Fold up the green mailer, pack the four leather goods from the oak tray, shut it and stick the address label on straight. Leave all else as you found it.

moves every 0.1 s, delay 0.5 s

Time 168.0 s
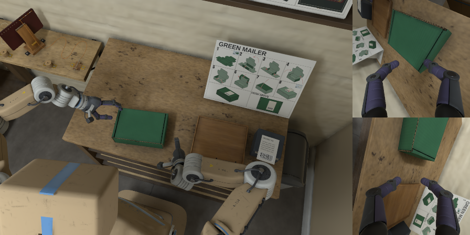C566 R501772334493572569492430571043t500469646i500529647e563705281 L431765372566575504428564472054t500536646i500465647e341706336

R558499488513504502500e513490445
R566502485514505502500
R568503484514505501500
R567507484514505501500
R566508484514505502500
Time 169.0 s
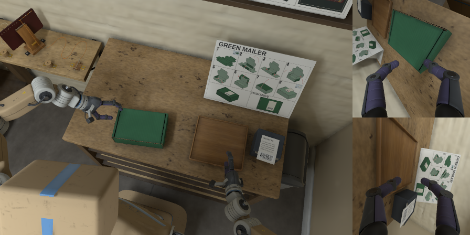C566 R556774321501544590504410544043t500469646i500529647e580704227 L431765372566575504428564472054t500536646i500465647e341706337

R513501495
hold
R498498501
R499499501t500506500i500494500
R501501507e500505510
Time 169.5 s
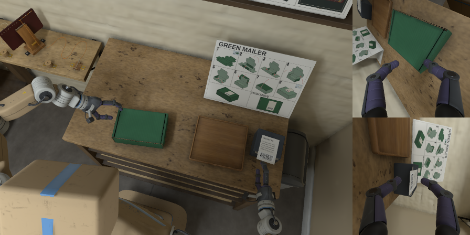C566 R586779313507526596509404525043t500469646i500529647e578710226 L431765372566575504428564472054t500536646i500465647e341706337

R503503513t500506500i500494500e499508513
R505504516t500506500i500494500
R504503515t500506500i500494500
R504501514t500506500i500494500
R503500513t500506500i500494500
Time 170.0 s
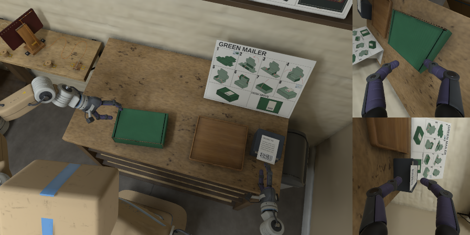C566 R587779315508525596509403524033t500475646i500524647e578711227 L431765372566575504428564472054t500536646i500465647e341706337

R502500507t500506500i500494500
Rt500506500i500494500
R499498500t500506499i500493499
Rt500506499i500493499
Rt500505500i500494500
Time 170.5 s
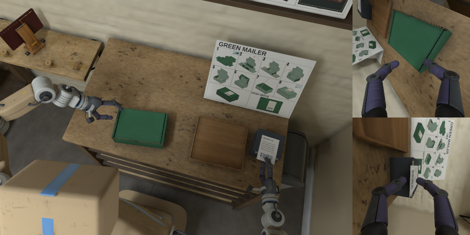C566 R590781323508525596509403525015t500484646i500516647e577714232 L431765372566575504428564472054t500536646i500465647e341706337

Rt500504500i500495500
Rt500501499i500497498
Rt500505497i500491495
Rt500509495i500486492
R499498499t500510495i500486493
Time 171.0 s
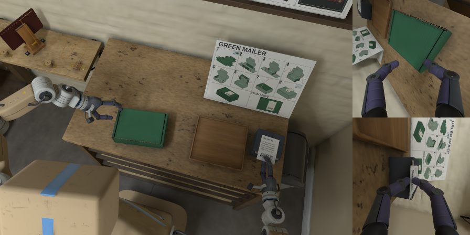C566 R590781323508525596509404525000t500492646i500508647e577714233 L431765372566575504428564472054t500536646i500465647e341706336

R499493497i500486493
R498486496
R498480496
R497475497
R496471499501500500500
R494467500
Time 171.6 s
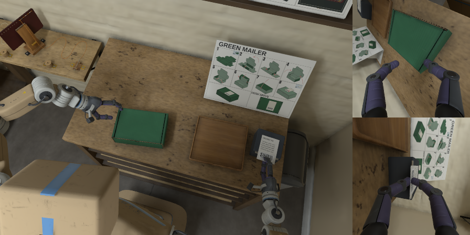C566 R590781323508525596509403525000t500493645i500506646e577714232 L431765372566575504428564472054t500536646i500465647e341706336

R488470502
R480475504500499500500
R467485507500498500500
R454493509500497500500
R444499512500497500500
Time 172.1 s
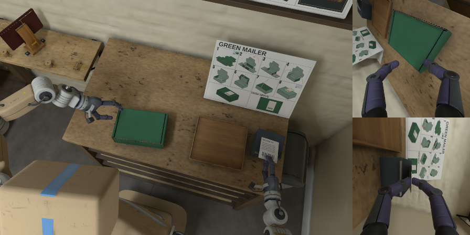C566 R589770322509525596509403524000t500494645i500506646e580703227 L431765372566575504428564472054t500536646i500465647e341706337

R440500513501497500500
R438500514501497500500e495524523
R438500513500497500500e492527526
R438500513500497500500e489530528
R439501513500497500500
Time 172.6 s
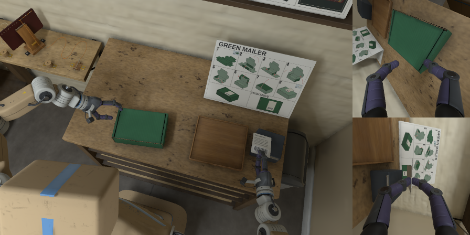C566 R574762326507526596508404525000t500494645i500506646e580702226 L431765372566575504428564472054t500536646i500465647e341706337

R438501513500497500500
R438501513500497500500
R440500512501497500500e469537531
R439500513501497500500e464536532
R439500513500497500500e459534530
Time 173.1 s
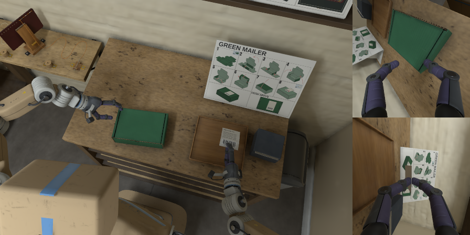C566 R539763335501525597507403525000t500494645i500506646e576717239 L431765372566575504428564472054t500536646i500465647e341706336

R439500513500497500500e455531527
R440501512500497500500e452527525
R439500513500497500500e449523525
R439501512e448518523
R441500512500497500500e449513520
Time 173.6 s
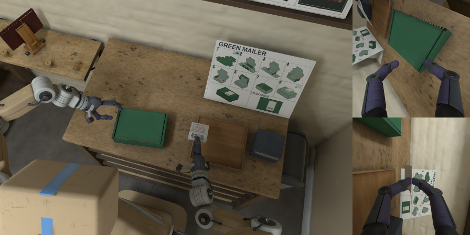C566 R511763342496525597506403525000t500494645i500506646e559736254 L431765372566575504428564472054t500536646i500465647e341706337

R440500512500497500500e449509518
R442500512500497500500e451505516
R462499507
hold
R500499498
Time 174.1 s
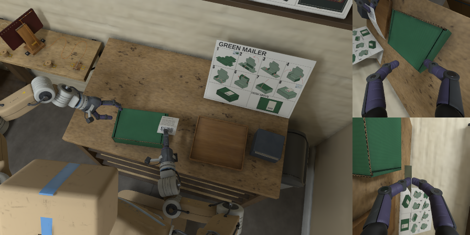C566 R479765350492525597505403525000t500494645i500506646e533748266 L430765372566575504428564472054t500536646i500465647e341706336

hold
hold
hold
R500505498 L508499498500499500500t500489500i500511500
R499511497 L517499497t500488500i500512500
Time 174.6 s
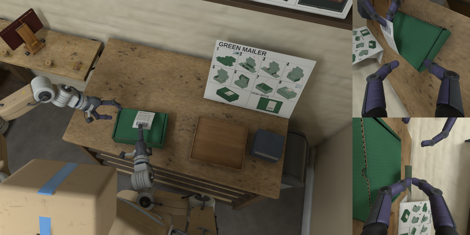C566 R460765355490525596504403525000t500494645i500506646e519749271 L430765372566575504429564472054t500536646i500465647e341706337

R500513496498500500500 L522499497500498500500t500488500i500512500
R500511497496499501500 L521498497t500496499i500506499
R500510497491499501500 L521498497501498500500t500485495i500521493
R500509498486500502500 L521498497t500496499i500506499
R500507498484500502500 L521499497500498500500t500487496i500518493
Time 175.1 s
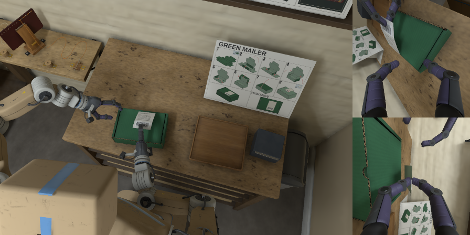C566 R460767354489525596504403525000t500494645i500506646e518750270 L432765372566575504429564471043t500530646i500470647e343707337

R500507498483500502500 L520499497t500505502i500495503
R500507498482500502500e506497504 L520499497500498500500t500505502i500493503
R501506498483500503500e504499500 L521499497
R501502498490500502500 L526500495t500502501
R501500498 L531502492i500498501
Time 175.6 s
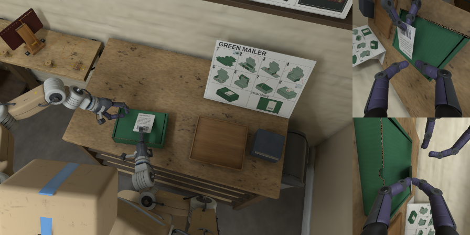C566 R459773354488539592506408539000t500494645i500506646e520749270 L443765371566575506430564470011t500515644i500487644e351709340

R501499498499499500500 L530505492
L526508493
R500498498 L517515495
L508521497e509508498
L501520498
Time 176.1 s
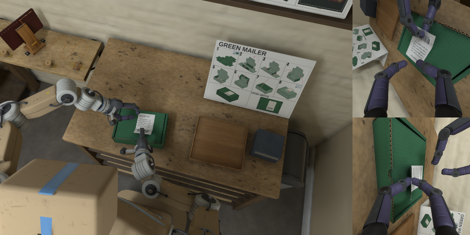C566 R459777353487559579509421560000t500494645i500506646e521749270 L457766369566575507430564468020t500519646i500482646e361711342

L500515499501499500500
L500513499
L500511498
L500508498t500503502
L500505498t500507503
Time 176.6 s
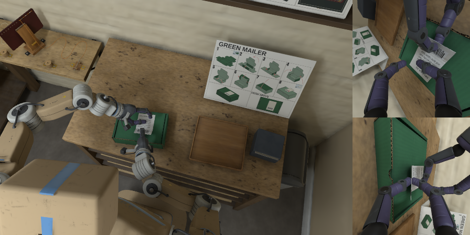C566 R459777353486560579509421561000t500494645i500506646e521749270 L464774367565575507430564468020t500519646i500482647e368715342

Lt500510504
Lt500512505
Rt500506497i500489495 Lt500513505
R500497498t500502499i500496498 Lt500515506
R500496498t500499500i500501500 Lt500516506
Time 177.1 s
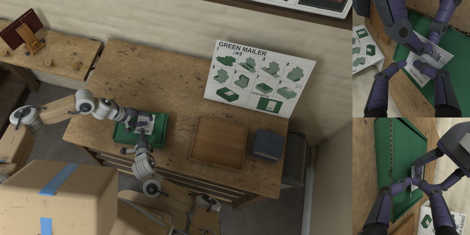C566 R459778353486560579509421561000t500494645i500506646e521749270 L464779368566575508431564468013t500511643i500482647e368717341

R500495498t500497500i500503500 Lt500517506
R500494498t500496500i500506500 Lt500518505
R500494498t500494500i500507501 Lt500519505
R500494498t500495500i500506501 Lt500520505
Rt500496499 Lt500521505
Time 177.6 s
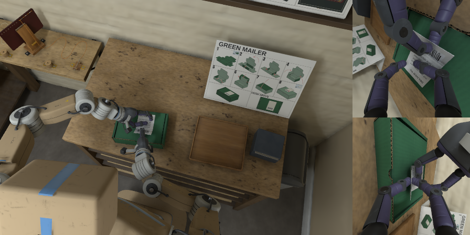C566 R459777353486560579509421561000t500492646i500507646e521749270 L464778368566575508431564468014t500513644i500482647e368717341

Lt500522505
Lt500523505
Rt500502499 Lt500523505
R499498496t500503499 Lt500524505
R499497492 Lt500524505
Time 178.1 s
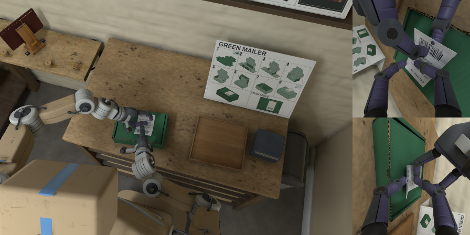C566 R459776353486560579509421561015t500482647i500514647e521749271 L464778368566575508431565468016t500514644i500482647e368717341

R498497487t500504499 Lt500524505
R498497483 Lt500524505
R498497481t500504498
R497497481t500505498
R496496480t500505497
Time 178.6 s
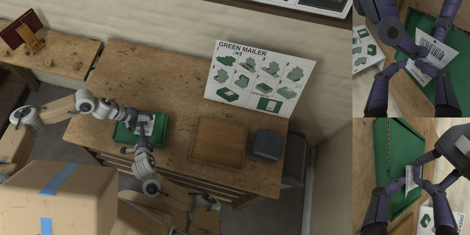C566 R459776353486560579509421561016t500481646i500514647e521748271 L465778368566575508431565468017t500516645i500482647e368717341

R496496479t500505497 Lt500521505
R498495479498501502500t500506497 Lt500520505
R507488488494505510500t500502499
R513482501491508517500t500498501 Lt500520505
R517481514491509518500 Lt500520505
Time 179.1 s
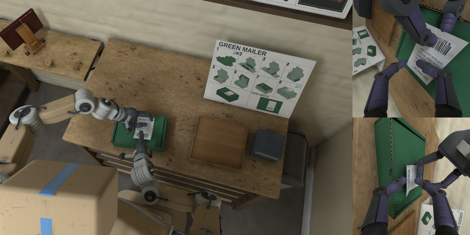C566 R458776345487559580509421560015t500482647i500514647e522747273 L465777366566575507431564467021t500519645i500482647e368717341

R516487523493507515500t500498501 L500509500500500501500t500520505
R514495531495505510500 Lt500519505
R511501532497503506500
R505501522
R502500509
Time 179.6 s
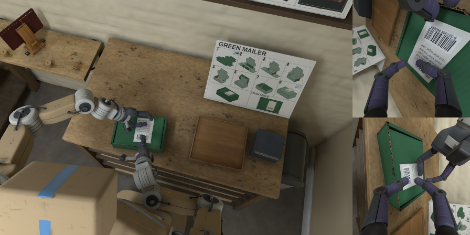C566 R461770343482564575529431566012t500485645i500514647e523751266 L464777367566575508431564467020t500518645i500482647e369716341

R501499501501500501500
Lt500519505
hold
R500499498
R499504491e510501496
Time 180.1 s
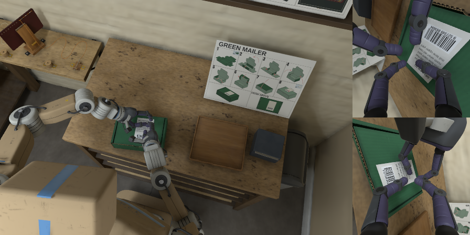C566 R466769355478566572539438568013t500485646i500514647e506755257 L464778367566575507430564467019t500517645i500482647e369716341

R499509484500499500500
R500512485
R500513490500499500500
R500513495
R500512498
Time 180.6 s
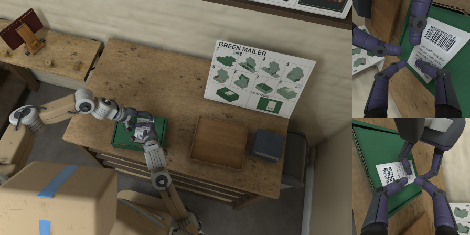C566 R465771353478565572539438568013t500485646i500514647e507756255 L464778367566575507430564467019t500517645i500482647e369716341

R501512500 Lt500519505
R501511500 L500507501
R501507499 L500500501
Rt500496502 L500492500
Rt500494503 L499488497
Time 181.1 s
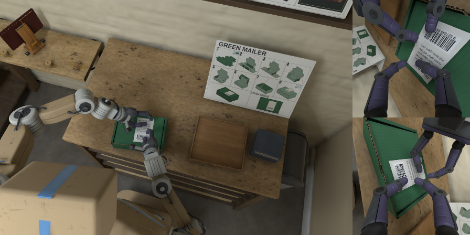C566 R465777349477565572538438568013t500485646i500514647e510757250 L464778367566575508430564467018t500517645i500482647e369716341

Rt500493503 L497486492t500512502
Rt500492504 L495490483500499500500t500506501
Rt500491504 L495495479t500494499
Rt500489504 L497505484t500487497
Rt500488504 L499511493t500487497
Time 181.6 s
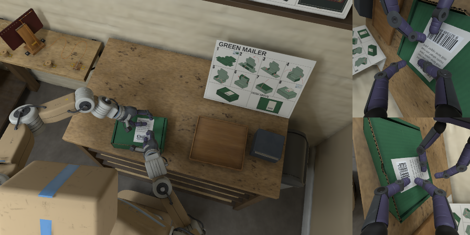C566 R465779349477565572539438568008t500489644i500514647e510757249 L464774367565575508430564467032t500531649i500482647e368715342

Rt500488504 L500515497500500500500
R500501499t500487504 L500514498t500497499
R500496499t500486504 L500509498t500499499
R500490499t500486504
R501486498t500488504 L500497500t500507503
